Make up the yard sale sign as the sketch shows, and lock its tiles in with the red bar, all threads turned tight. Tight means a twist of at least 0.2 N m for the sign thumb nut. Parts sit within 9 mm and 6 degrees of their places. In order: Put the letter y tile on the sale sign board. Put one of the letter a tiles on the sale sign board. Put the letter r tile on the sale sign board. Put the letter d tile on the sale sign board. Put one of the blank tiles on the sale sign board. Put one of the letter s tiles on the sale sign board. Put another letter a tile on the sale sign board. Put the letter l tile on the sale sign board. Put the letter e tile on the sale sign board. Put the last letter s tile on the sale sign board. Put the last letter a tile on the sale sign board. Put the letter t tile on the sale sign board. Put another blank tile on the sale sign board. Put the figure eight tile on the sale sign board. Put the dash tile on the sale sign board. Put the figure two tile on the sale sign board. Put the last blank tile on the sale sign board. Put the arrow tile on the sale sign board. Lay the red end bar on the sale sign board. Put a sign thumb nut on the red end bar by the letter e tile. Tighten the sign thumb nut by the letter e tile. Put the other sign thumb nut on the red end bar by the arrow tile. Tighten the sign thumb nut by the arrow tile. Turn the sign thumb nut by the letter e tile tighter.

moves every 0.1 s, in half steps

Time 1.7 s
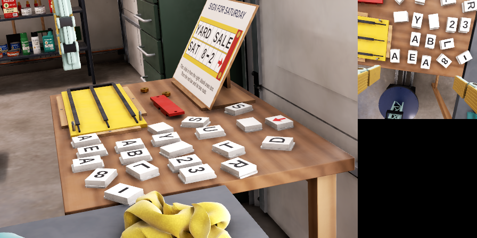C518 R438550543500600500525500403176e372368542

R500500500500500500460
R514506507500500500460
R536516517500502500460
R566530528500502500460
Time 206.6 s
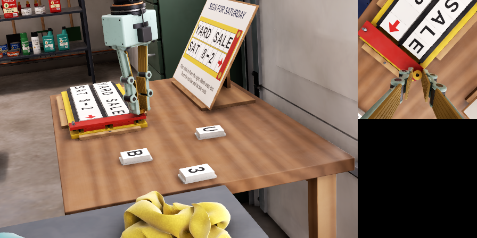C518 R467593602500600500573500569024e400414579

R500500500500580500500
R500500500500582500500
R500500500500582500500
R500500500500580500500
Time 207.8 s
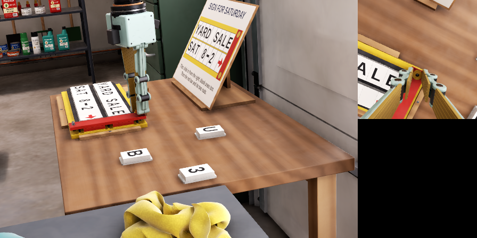C518 R468593602500600500546500411024e400414579

R500500500500580500500
R500500500500580500500
R500500500500582500500
R500500500500582500500
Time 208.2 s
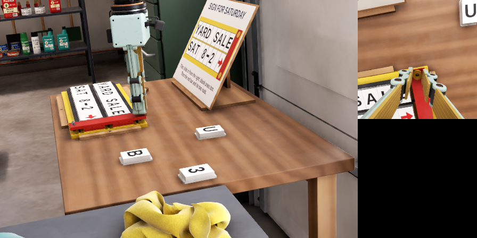C518 R468594601500600500486500401024e400415579

R500500500500580500500
R498500501500580500500
R498500501500580500500
R498500501500580500500
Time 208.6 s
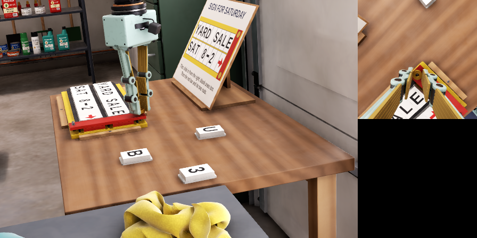C518 R468594601500600500431500427024e400415579

R500500500500580500500
R500500500500582500500
R498500501500582500500
R498500501500580500500
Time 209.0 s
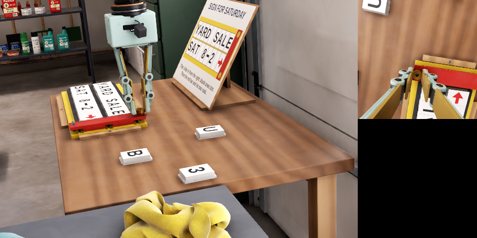C518 R467594601500600500402500480024e400415579

R498500501500580500500
R500500500500582500500
R500500500500580500500
R501500502500580500500
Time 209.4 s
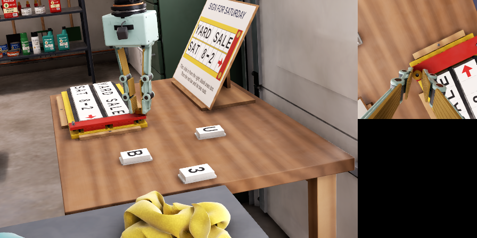C518 R467594601500600500409500540024e400415579

R500500503500582500500
R501500502500580500500
R500500500502580499500
R500500500502560499500
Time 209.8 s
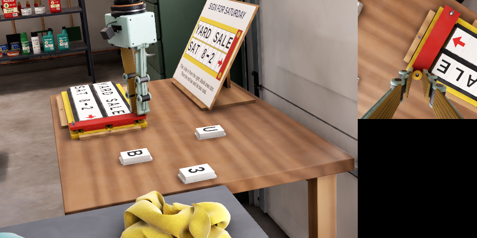C518 R467594601500600500447500585024e400414579

R501500502500526500500
hold
hold
R500500500502500499512
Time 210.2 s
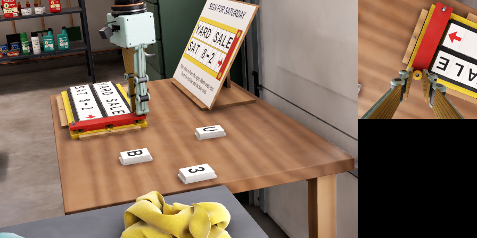C518 R467594601500600500452500588024e401415579

hold
hold
hold
R500496500
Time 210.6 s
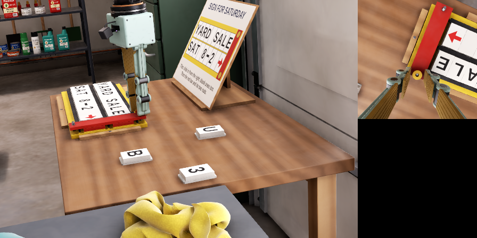C518 R467594601500600500453500588037e400414579

R500480500
R501468504500496500500
R500476518500480500500
R498494538498462501500
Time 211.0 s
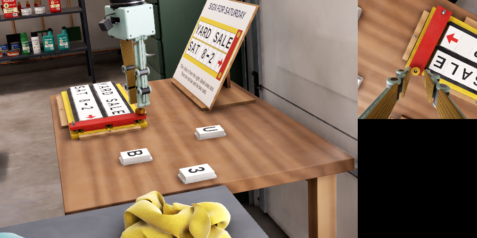C518 R467589604500600501444500583037e398412579

R498502559498442501500
R495502575500426500500
R497502579500418500500
R498500581500418500500
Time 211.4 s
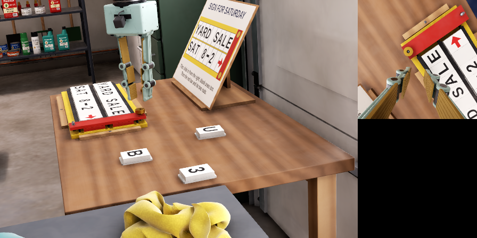C518 R467589620500600499408500540037e397415588

R498500581503420500500
R495500580503420500500
R498500581503418500500
R498502581503418500500
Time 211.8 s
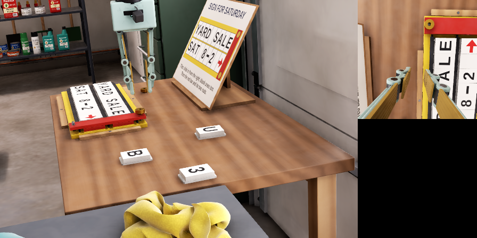C518 R467589638499600499402499479037e396418599

R497500579503420500500
R497500579503420500500
R498500581502420499500
R498502581502420499500
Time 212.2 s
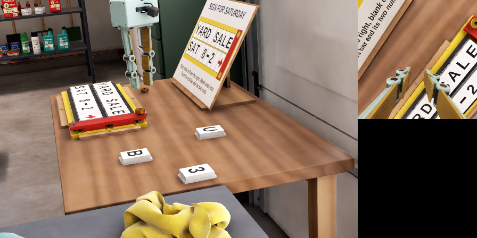C518 R466589655499600498432498427037e394423609

R498500581503420500500
R497500579503418500500
R497502579503418500500
R497500579504422499500
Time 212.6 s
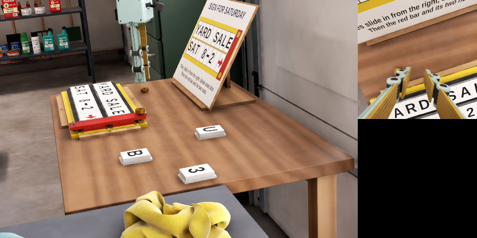C518 R466589672499600499487498401037e393429618

R498502572504428499500
R498504562502436499500
R499518545502454499500
R499532530503472500500
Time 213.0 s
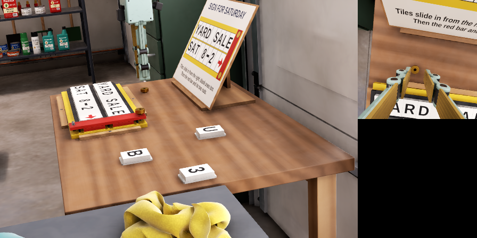C518 R465592684500600498529498404037e392435626

R500534513503488500500
R500522503
R499512498
hold
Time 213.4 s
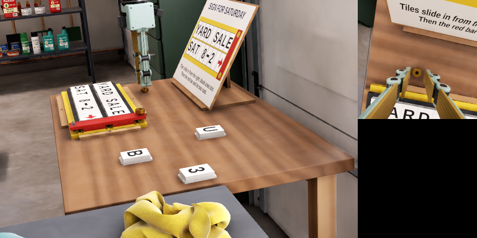C518 R465596685500600499532499405037e393438628

R500500500502500499500
hold
hold
R500512500
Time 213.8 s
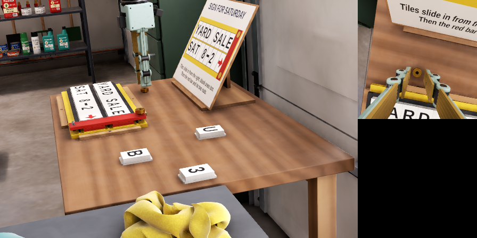C518 R465596685500600500532500405037e393438628

R500524500
R500528500
R500518500
R500508500
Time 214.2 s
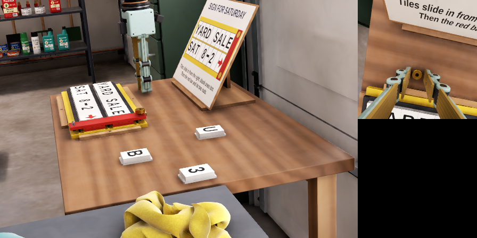C518 R465601685500600500532500405037e394441629

R498504501
hold
hold
R502500499500500500464
hold
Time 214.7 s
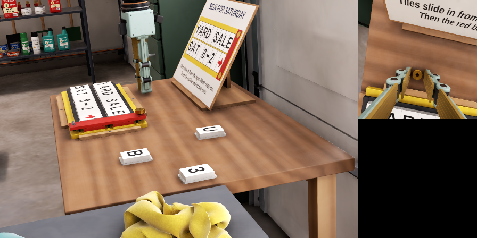C518 R465601685500600500532500405037e394441629

R500500500
hold
hold
hold
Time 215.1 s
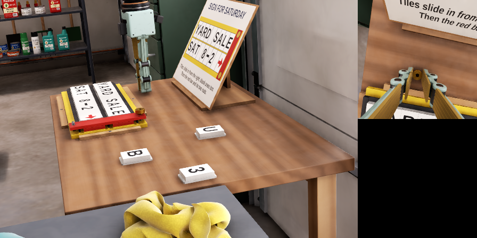C518 R465601685500600500532500405025e394441629

R500498500
R500482500
R497466497500496500500
R490452479500482500500
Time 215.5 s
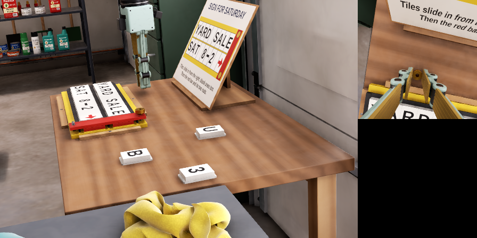C518 R465596685500600500534500406025e393438628

R482450460500466500500
R471452438500448503500
R465456422497432503500
R463472416497426503500
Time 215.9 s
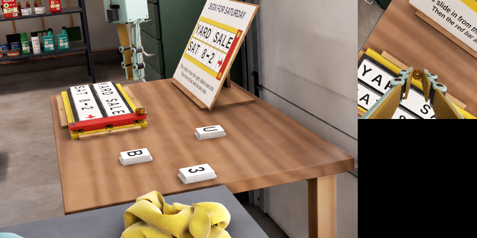C518 R458586671502600501571500429025e388424619

R460486416497426503500
R461500415497426503500
R460500416497426503500
R460500416495426504500
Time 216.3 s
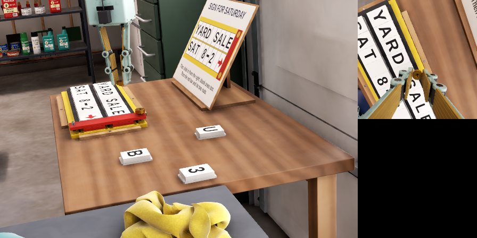C518 R449586652501600501598499478025e384413609

R463500416497426503500
R463500416497426503500
R461498417496428501500
R462500419496430501500
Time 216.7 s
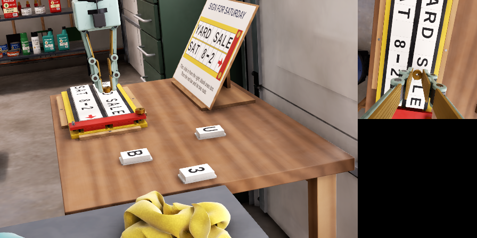C518 R441586635501600501594498533025e382406600

R462500419496430501500
R462500419497430503500
R462498422497430503500
R464500421497428503500
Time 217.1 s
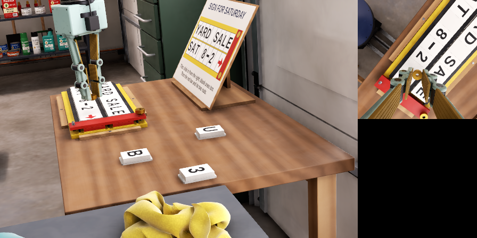C518 R433586617501600501564498577025e380400590

R464500421497428503500
R464500421497432503500
R465500422497434500500
R465500425497432500500
